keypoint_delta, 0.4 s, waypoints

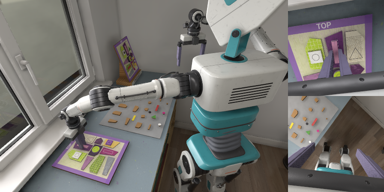R 259 439 935, 0 100 0, 98 0 20, 128. L -392 799 626, 0 100 0, 30 0 95, 15. Base. Camera 1590, -2 59 81, 100 4 0

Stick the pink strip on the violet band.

R500500500 L500502500505500514495500486 B500500500
